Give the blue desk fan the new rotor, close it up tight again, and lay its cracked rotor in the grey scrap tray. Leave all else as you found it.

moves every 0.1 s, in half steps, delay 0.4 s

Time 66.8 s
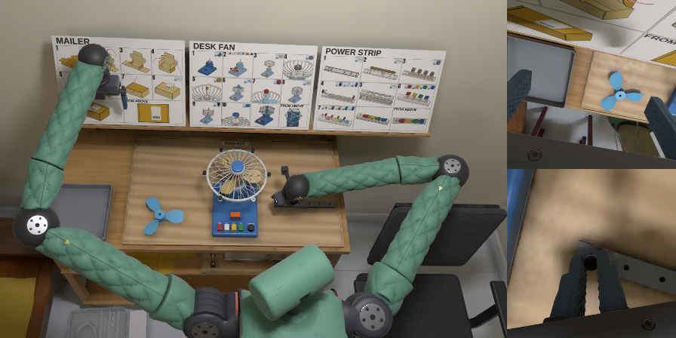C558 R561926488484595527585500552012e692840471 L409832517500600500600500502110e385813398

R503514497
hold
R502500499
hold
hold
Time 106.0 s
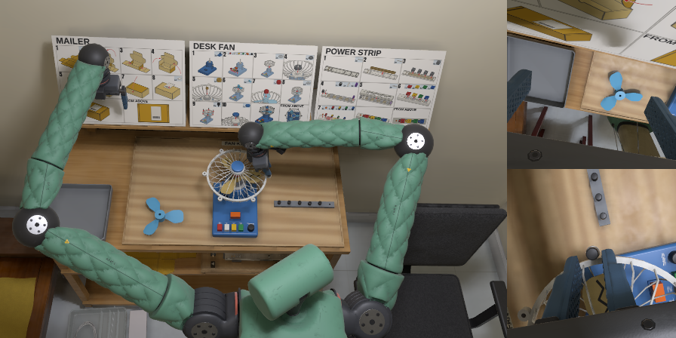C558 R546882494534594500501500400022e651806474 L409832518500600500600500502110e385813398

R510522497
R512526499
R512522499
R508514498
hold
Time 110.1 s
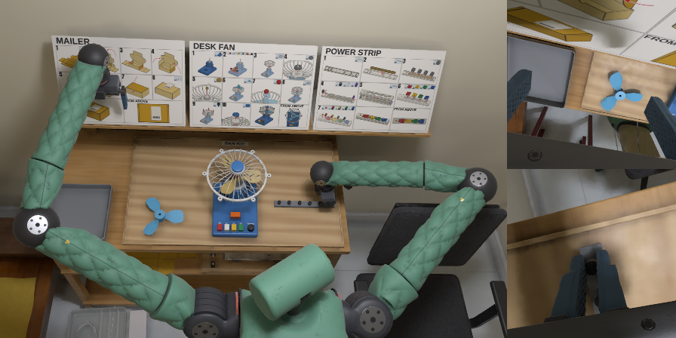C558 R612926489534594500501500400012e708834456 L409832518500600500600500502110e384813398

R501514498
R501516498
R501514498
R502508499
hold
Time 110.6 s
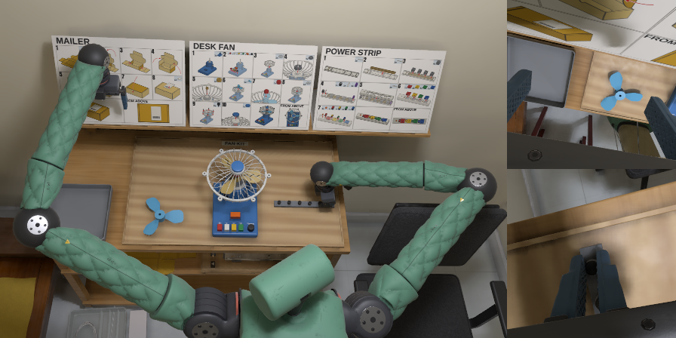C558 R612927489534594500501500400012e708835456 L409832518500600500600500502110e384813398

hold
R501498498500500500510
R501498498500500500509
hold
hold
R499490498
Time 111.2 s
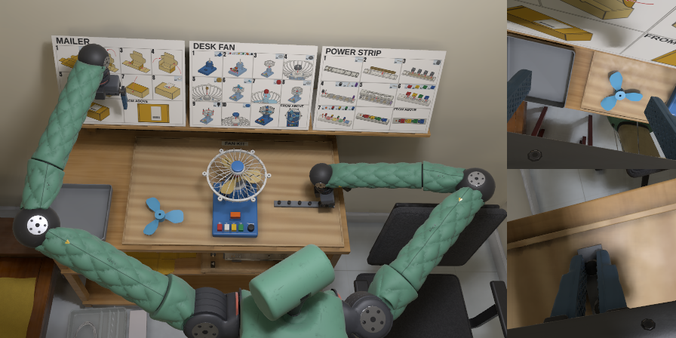C558 R612930489534594500501500400012e708836457 L409832517500600500600500502110e384813398

R493474498
R483458499501496502500
R469446501501488504500e477474509
R453442503499480504500e467468516
R437440506500470506500e460470522
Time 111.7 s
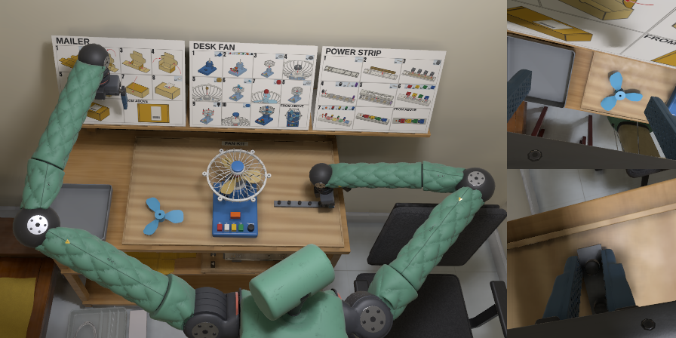C558 R612930489534594500501500400021e708836457 L409832518500600500600500502110e384813398

R429440506498464509500e459476524
R428440504498460509500e459478524
R430442503498462509500e459480522
R428440504496462509500e457480523
R428440504496462507500
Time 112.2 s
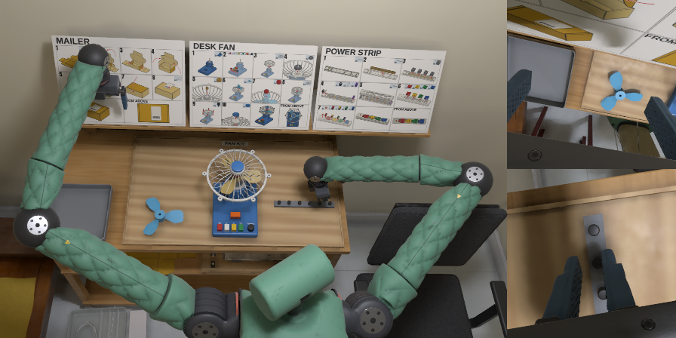C558 R601916490531595505515500401021e702829459 L409832517500600500600500502110e384813398

R428440504496462507500
R428440504496462507500
R428440502494462508500e455490525
R428440502494460508500e451488525
R430442501494462508500e451492525
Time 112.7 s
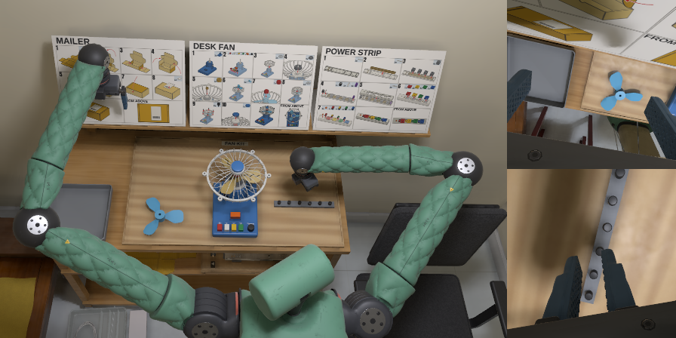C558 R581901491521597512549500413021e692822463 L409832518500600500600500502110e385813398

R430442501493462506500e448496528
R430440501493462506500e444496529
R430442501493462506500
R427446500493462504500
R423456499493460504540
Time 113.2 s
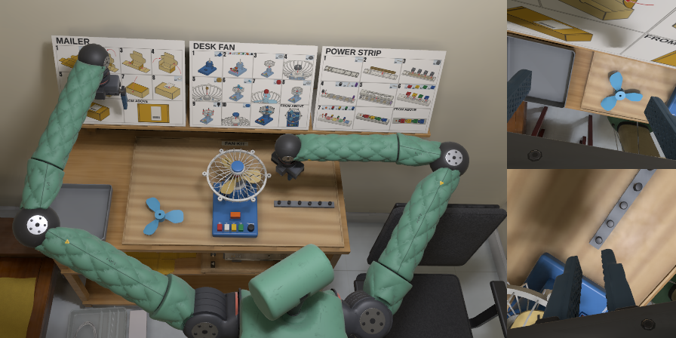C558 R561885492510599512577500436021e680817468 L409832518500600500600500502110e385813398

R419468500493462504540e423508537
R417480501492462502540e419512538
R417490501492462502540e413518537
R427498500494468502520
R446504501494476502500
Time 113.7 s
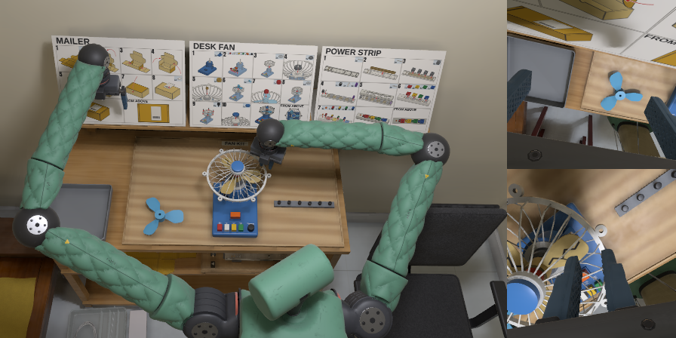C558 R541871493503600507595500468021e665816475 L409832518500600500600500502110e385813398

R466510499496484501500
R485518498
R495516497
R501508498
R501500498
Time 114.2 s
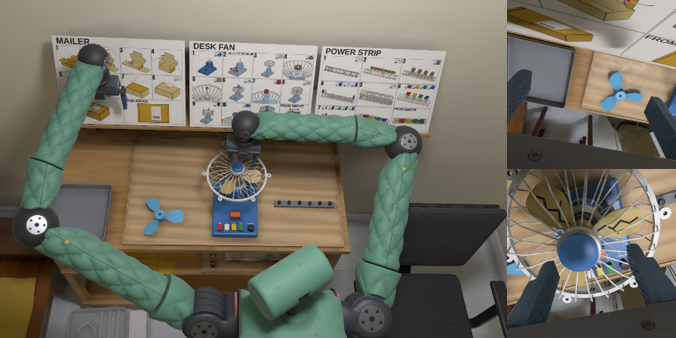C558 R521869494500600501600500498067e647819482 L409832518500600500600500502110e385813398

hold
hold
R501510498
R501522498
R501526498
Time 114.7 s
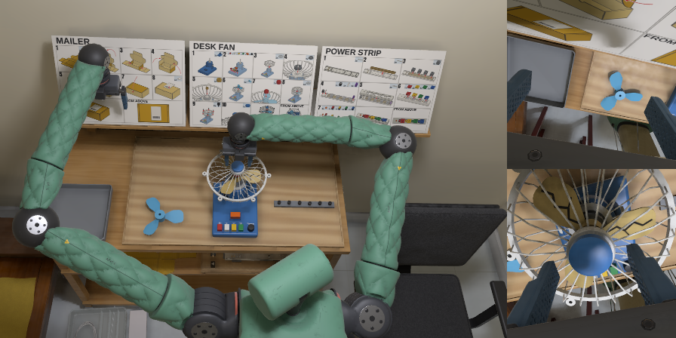C558 R518873494500600500600500501067e645821484 L409832517500600500600500502110e385813398

R503522497
R503512497
hold
hold
R501496498500500500460
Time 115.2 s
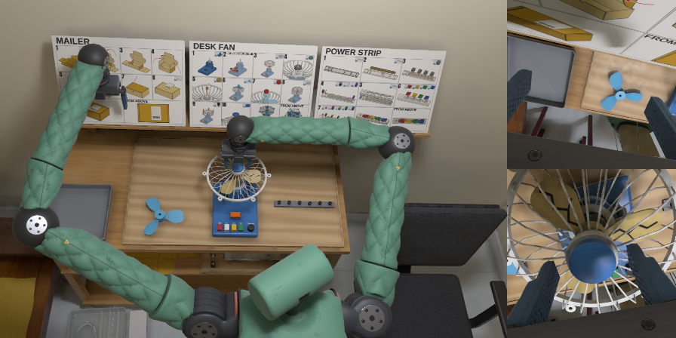C558 R518877494500600500600500501067e644823485 L409832518500600500600500502110e385813398

R501498498500500500460
R501498498500500500460
R501498498500500500460
R501496498500500500490
R502496499500500500490
R504496499500500500490
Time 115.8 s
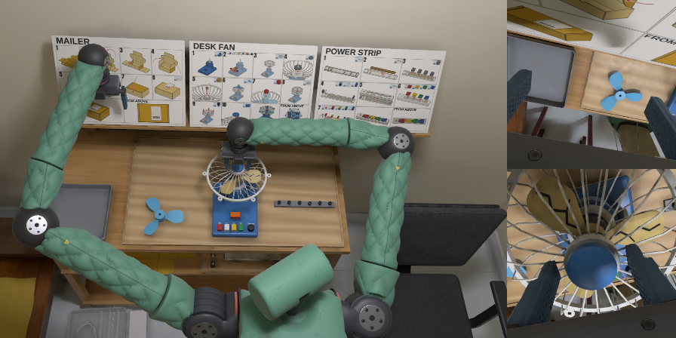C558 R518879493500600500600500501065e645824485 L409832517500600500600500502110e385813398

R503498497e492500502
Re492500502
hold
hold
hold
hold
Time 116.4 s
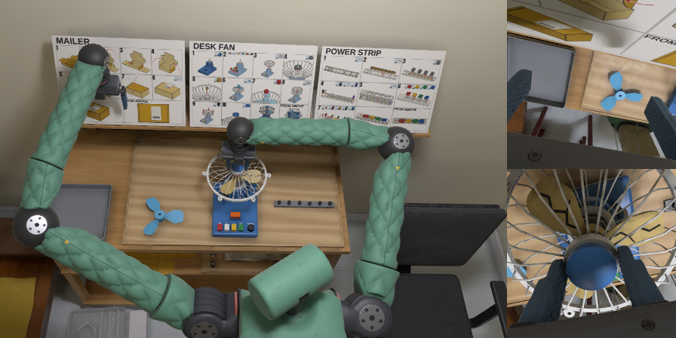C558 R518879494500600500600500501050e645823485 L409832518500600500600500502110e385813398

R501480498 L513500494500506500460
R505464496 L526506490500512500460e497518518
R517450495 L542512488500520500460e492528523
R531446493 L556516486500528500500
R554454486 L568520483500534500460
R576466480 L577526480500538500470
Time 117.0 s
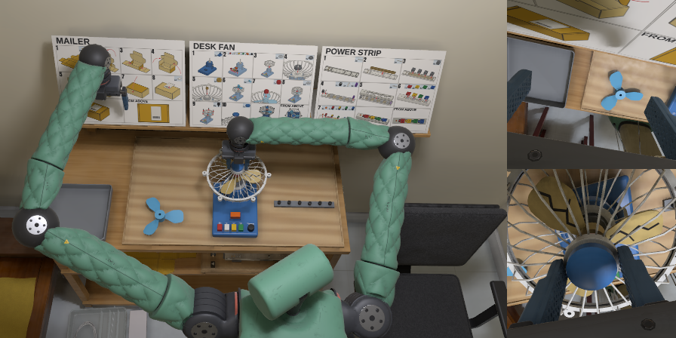C558 R518878494500600500600500501050e644823485 L410832517500600500600500501110e385813398

R593482477e579508477 L577524480500538500500e504506515
R605492476500500500500e590512472 L577526480500538500500e507502517
R611496472e597518468 L577526480500538500500e506502519
R611498472e596520464 L576528480499540498500e507502523
R611502472e597526460 L576528480499540498500e509500524
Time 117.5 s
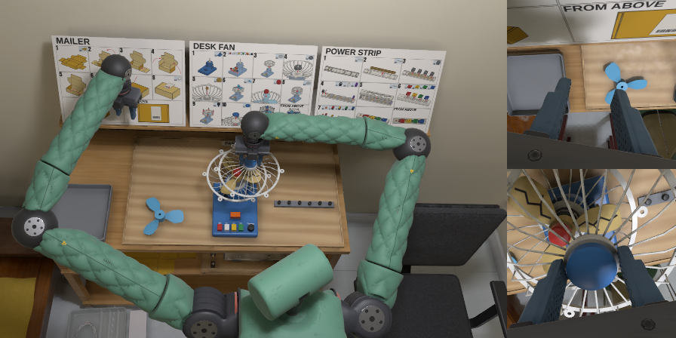C558 R531866491500600500600500501050e655819481 L427838514500600500596500471040e382818400

R609506475e596532458 L576526480500538500500e512498526
R609518475e593538455 L577526480500538500500e512498528
R605532474e589544454 L577526480499538498500e513498530
R595552477e583552457 L576526480499540498500e516496533
R584566480e572556463 L576526480500538500500e518494534
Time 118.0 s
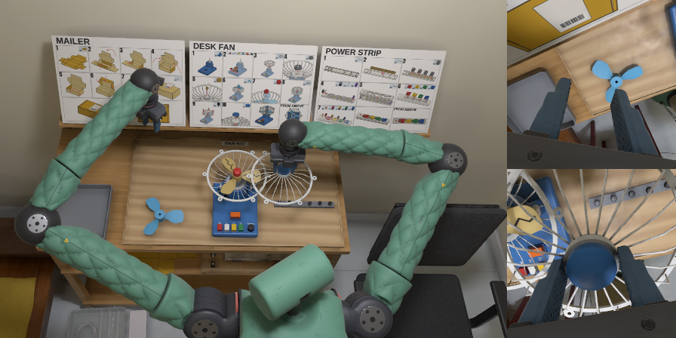C558 R560867485500600500600500501050e683822470 L447847509500600500579500439040e383818402

R568582485e560560470 L574528481500538500500e521494536
R554590486e548562478 L576526480500538500500e521492538
R537586490e534554488 L576526480500538500500e524492541
R525574493e521546494 L576526480499538498500e527492542
R517554493e512534499 L574526481499538498500e527492544
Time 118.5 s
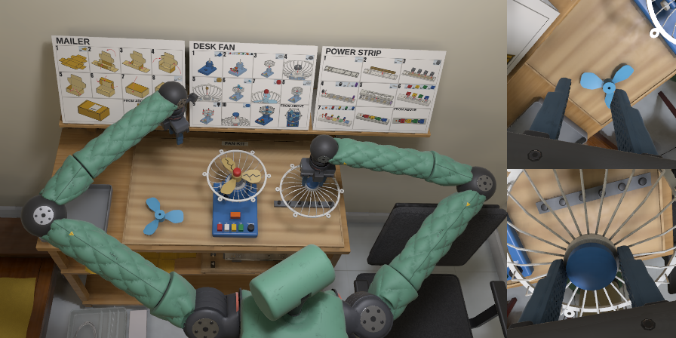C558 R584878480500600500600500501050e707834457 L465854505499600500555500417040e386817408

R509532495 L576526480500538500500e530492547
R503516497 L576526480500540500500e533492549
R501504498 L576528480500540500500e535494550
L576526480499538498500e538494552
L575528478499538498500e538494552
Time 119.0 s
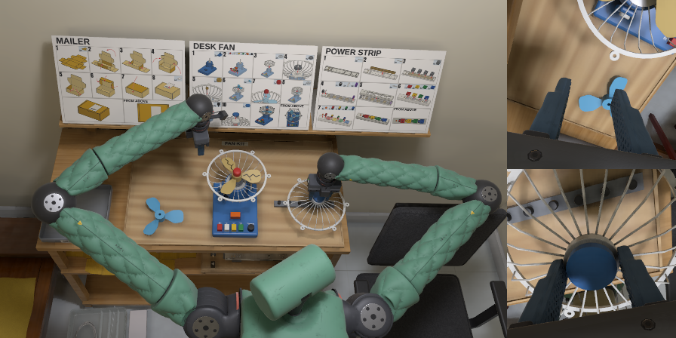C558 R593900478500600500600500501050e716846452 L485862501500600500523500403040e391815416

L574526481502538499500e540496551
L572526482500536500500e540498553
L556526484499530498500e534504546
L538526489499522498500e523508537
L521528492e516512527
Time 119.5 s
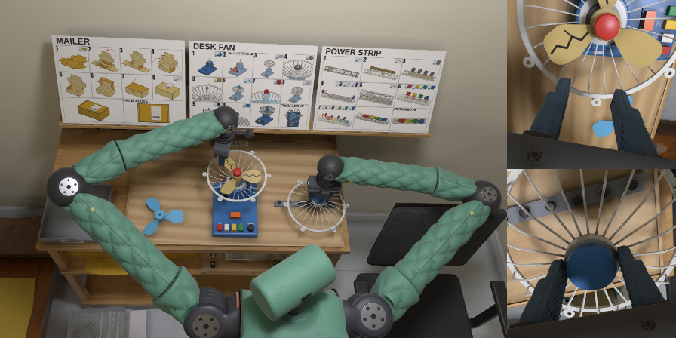C558 R594902478500600500600500501050e717847452 L507870496500600500483500401040e399812427

L509526495500504500500e510512520
L501514498
L499502498
hold
hold
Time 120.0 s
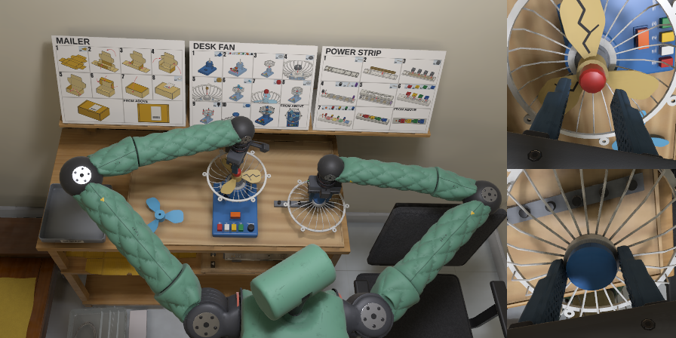C558 R594902478500600500600500501050e717847452 L519879494500600500463500407040e406812436

hold
hold
L499496496
L499494496
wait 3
L499508498
L499518496
